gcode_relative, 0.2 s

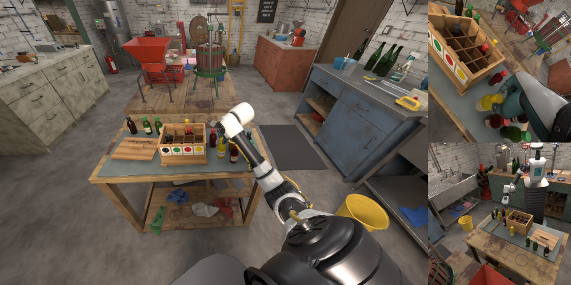R 520 -414 169, 0 1 -100, 98 -20 0, 9, tips 15 29 124, 15 62 125, 6 44 65, -10 41 58, -21 40 53. Base. Head -35 40. Camera 77 -53 663, 61 -43 -67, -57 -82 2

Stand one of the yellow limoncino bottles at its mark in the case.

G91 G1 X4.8 Y4.8 Z42.3 A-0.3 B-0.3 C7.5 S0.0
M100 (middle) 0.1 1.1 -1.5
M100 (ring) -0.9 0.7 -1.3
M100 (little) -0.2 0.3 -1.0
